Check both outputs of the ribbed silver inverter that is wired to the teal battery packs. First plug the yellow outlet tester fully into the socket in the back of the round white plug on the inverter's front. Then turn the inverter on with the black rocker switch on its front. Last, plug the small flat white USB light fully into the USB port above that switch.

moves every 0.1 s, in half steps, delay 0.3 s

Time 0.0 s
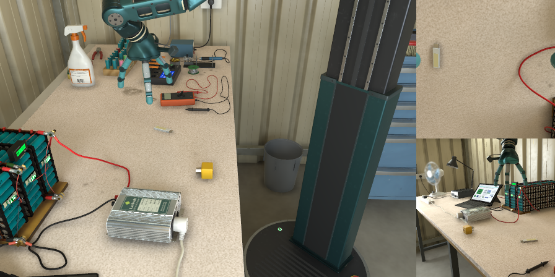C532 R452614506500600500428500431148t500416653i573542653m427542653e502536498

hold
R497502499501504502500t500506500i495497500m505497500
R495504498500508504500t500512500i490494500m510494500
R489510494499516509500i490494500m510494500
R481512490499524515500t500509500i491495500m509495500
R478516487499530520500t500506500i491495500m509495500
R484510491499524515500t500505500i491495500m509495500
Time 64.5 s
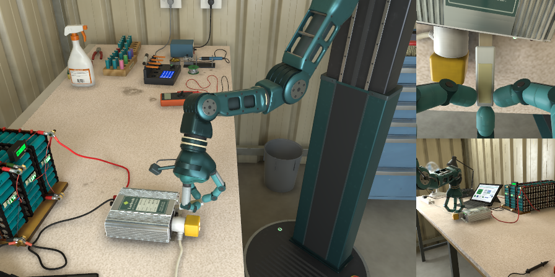C532 R494656427515599501546492588015t500481637i515509637m491505634e549598479

R502502499i489491491
Ri489491491
R500502500i489491491
R498502501i489491490
R496500501i488491490
Ri489491490
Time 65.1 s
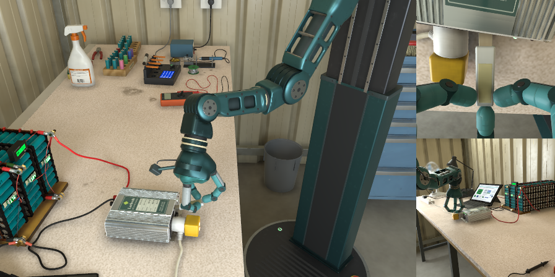C532 R494656427515599501546492588015t500481637i515509637m491505635e549599479

Ri489491491
Ri488491490
Ri488490490
Ri489491490
Ri489491490
Ri489491491
R498498501i488490490
R498496501i488490490
R499496503i488490490m504498498
Ri489491490
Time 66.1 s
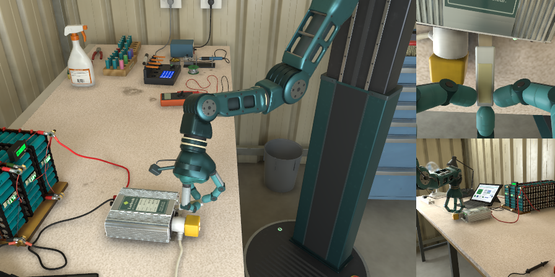C532 R494656427515599501546492588015t500481637i515509637m491505634e549598479

R500500504i489491490
Ri489491491
Ri489491491
Ri489491491
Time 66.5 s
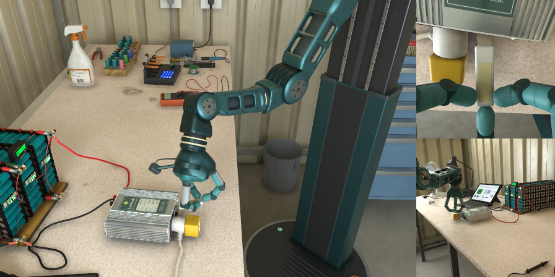C532 R494656428515599501546492588015t500481637i515509637m491505634e549599479

Ri489491491
Ri489490491
Ri489490491
R500500500i489490490
R501500497i489490490
R502500499501500504500i489490490
Ri489490490
R500500500500500504500i489490490
R500500500500500504500i489490490
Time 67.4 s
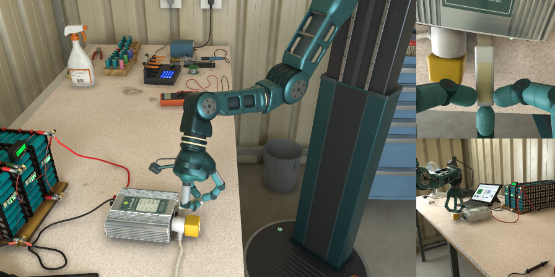C532 R494656428514599501546493588015t500481637i515509637m491505635e549599479

R500502500502500506500i489490490
R500502500501500504500i489490490
Ri489490490
Ri489490490
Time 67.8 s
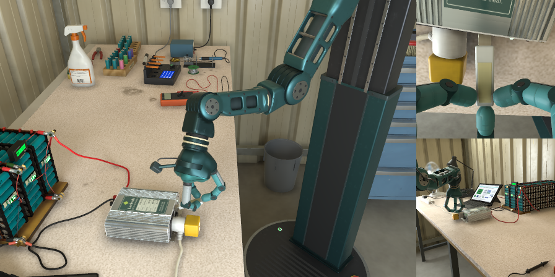C532 R494656428511599501547494588015t500481637i515509637m491505634e551600480

Ri489490490
Ri489490490
R500502500501502504500i489490490m503499499
R501504497502504510500i489490490
R501506497501506515500i489490490
R501504497501508515500i489490490
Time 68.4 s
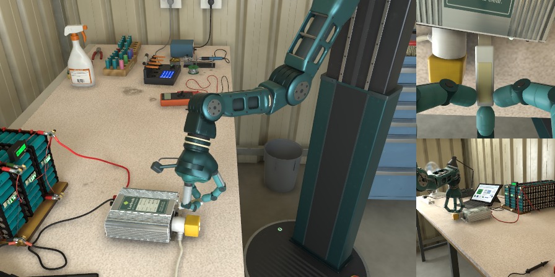C532 R494656428510600502547494588015t500481637i515509637m491505634e551600480

R500506496501508515500i489490490
R500508496501508515500i489490490
R499510496501508515500i489490490
R498508494501508515500i489490490
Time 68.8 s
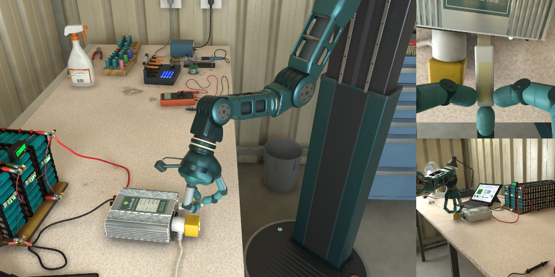C532 R494657427499600503552498586015t500481637i515509637m491505635e556602481

R496508495501508515500i489490490
R496510495501508515500i489490490
R497508497502506510500i489490490
Ri489490490
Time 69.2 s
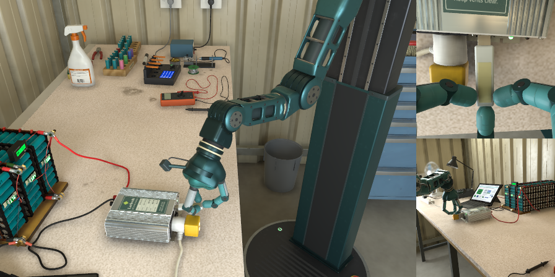C532 R494659426490599504556503583015t500481637i515509637m491505635e560604481

R497502499501500502500i489490490
Ri489490490
Ri489490490
Rt500505496i494495495m501499499
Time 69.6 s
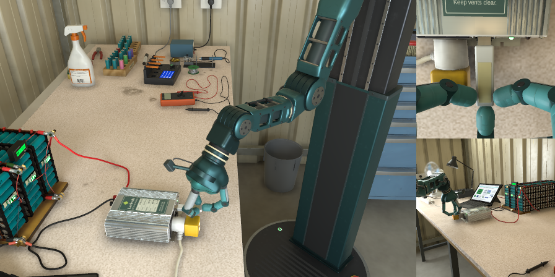C532 R493660426484599505559505581015t500481637i515509637m491505635e562605481

Rt500500499i499500500m501500500
Rt500499500i501500500m499501500
Rt500498500i502501500m498501500
R498500501t500497500i503502500m497501500
Rt500496500i503502500m497502500
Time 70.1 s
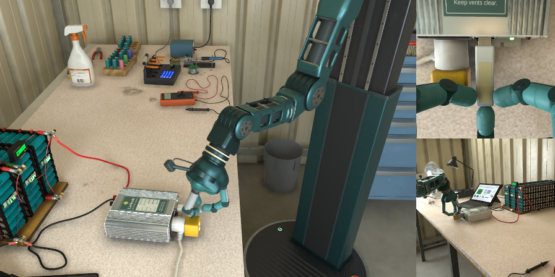C532 R493660426483598505559506581015t500481637i515509637m491505635e562605481

Rt500494500i506504500m490506501
Rt500496500i504502500m490506501
Rt500498500
hold
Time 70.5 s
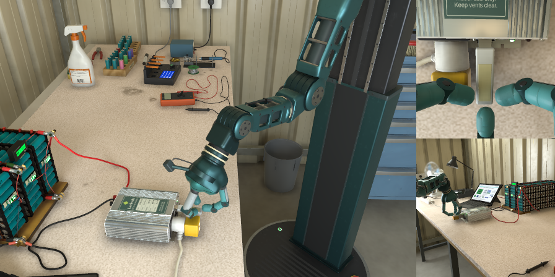C532 R493660426484599505559506581022t500477637i518511637m488507635e561605481

hold
hold
R500496500
R500492500
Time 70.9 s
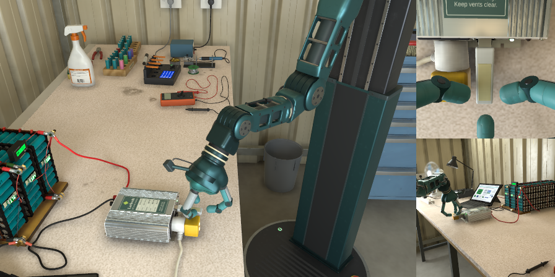C532 R493660426484599505558506581034t500474637i522512637m479512636e561605481

R500484500
R500474500499500498500
R487464501498500494500
R467458502496498491500
R443458503496496484500
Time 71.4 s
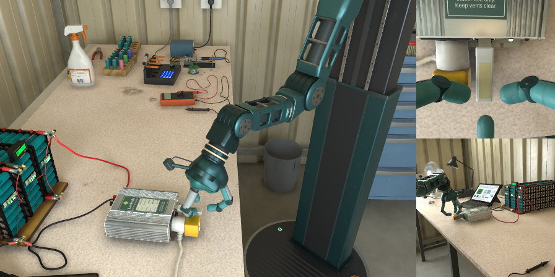C532 R493657426484599505558506581034t500474637i522512637m479512636e561605481

R424464504496494478500
R426472503496494478500
R443482503496496484500
R468490501496496491500
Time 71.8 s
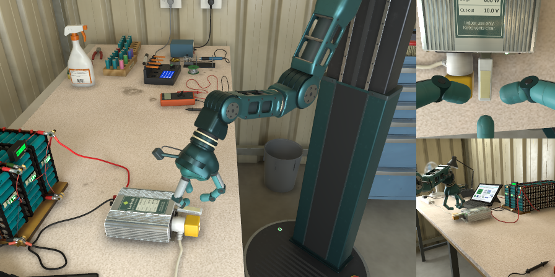C532 R485650426492600502557503582034t500474637i522512637m479512636e549598477

hold
R500498500
hold
hold
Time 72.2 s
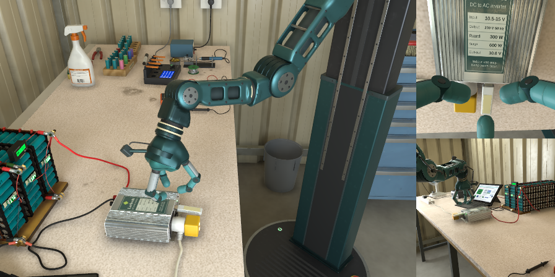C532 R475646426503600500554498584034t500474637i522512637m479512636e539591475

hold
hold
R500500500
R500500500
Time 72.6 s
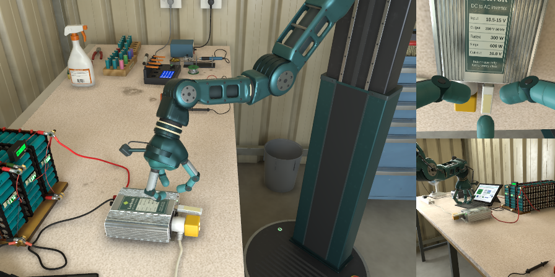C532 R475646426503600500554499584034t500474637i522512637m479512636e539591475

hold
hold
Rt500497502i503502502m496502503
Rt500478510i519511511m480511512
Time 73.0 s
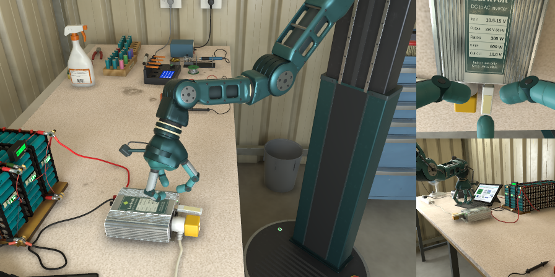C532 R475646426503600500554499584034t500474637i522512637m479512636e539591475

R500500500t500447510i547527512m453527512
Rt500432501i561535502m439535502
Rt500441490i555532490m445532490
Ri534520486
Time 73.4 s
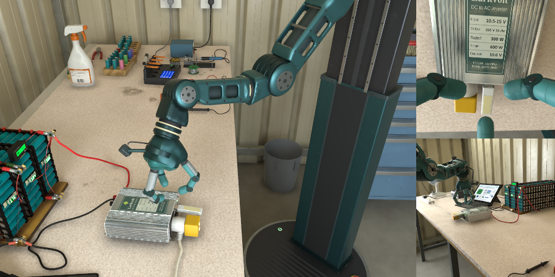C532 R475646426503600500554499584100t500440649i549528650m450529650e539591475

Rm485509491
Rt500494496
Rt500497498
R500504500t500506506i495497503m505497503
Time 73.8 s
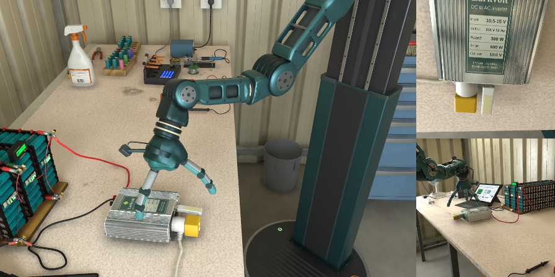C532 R475646426503600500554499584148t500394637i593554638m407554638e539591475

R500508500t500507506m505497503
R500514500t500506505i495497503m505497503
R500524500t500504503i496498503m504497503
R500530500t500502501i497498502
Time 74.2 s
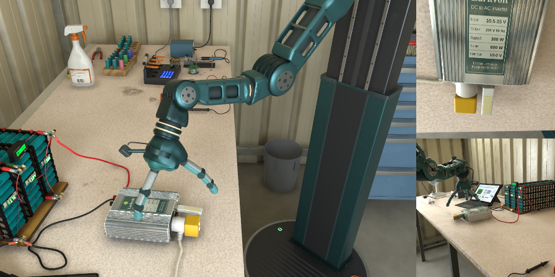C532 R475647426503600500554499584148t500397640i590552640m409552640e539591475

R502534499500502500500t500511505i486492508m514492508
R502534499t500499499i498499501m502499501
R500532500t500506503i489494506m511494506
R500526500500500500500t500495498i506503497m495503497
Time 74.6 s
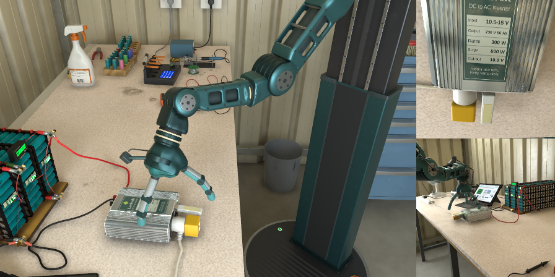C532 R475653426503600500555499584148t500402643i585549643m415549643e539591475

R500520500
R500512500
hold
hold
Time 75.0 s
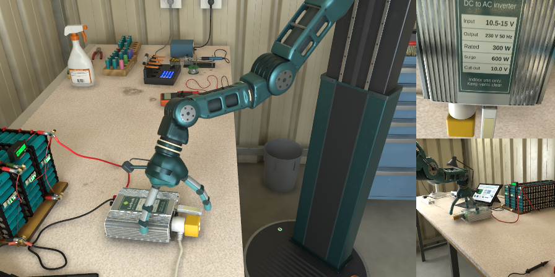C532 R475659426503600500555498583148t500402644i583548645m417548645e538590475

hold
hold
hold
R503500501
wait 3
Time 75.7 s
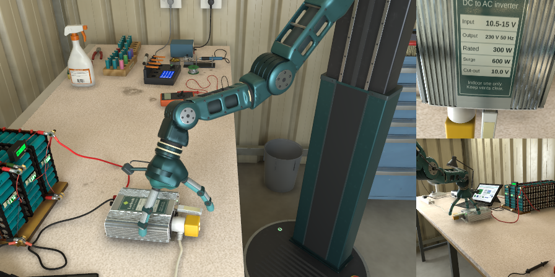C532 R475659426503600500555498583148t500400643i586550643m414549643e538590475

Rt500504503i497498503m502499502
Rt500509507i492496506m506496506
Rt500513508i489494508m510494507
Rt500512507i488493507m511494508
Rt500510504i489494505m512493505
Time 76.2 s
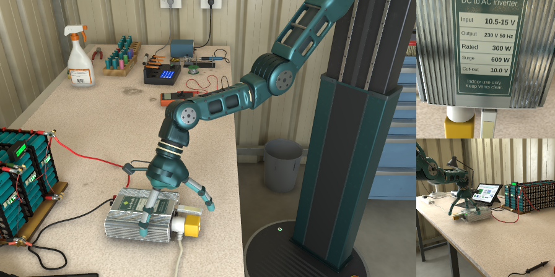C532 R475659426503600500555498583148t500402644i585549644m415549644e538590475

Rt500496497i499500500m510494503
Rm509495501
Rt500503501i492495504m508495504
Rt500517506i476486508m524486507
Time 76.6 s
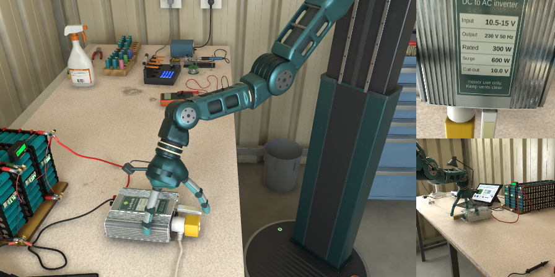C532 R475659426503600500555498583148t500412650i577544650m427542652e538590475

Rt500529508i461478508m539478506
R496500500499500498500t500530506i458476506m543475503
R496500500t500529506m541477503
R496500500499500496500
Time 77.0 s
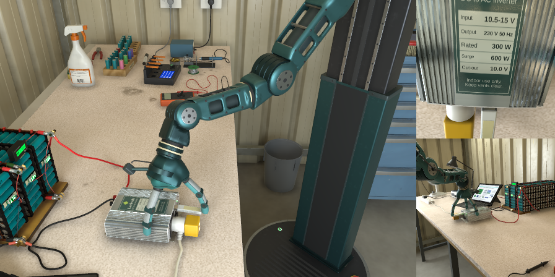C532 R476659426503600500555498583148t500412650i575543651m431540653e539590475

R496498501i458476506
R496500501500498496500m538478502
hold
hold
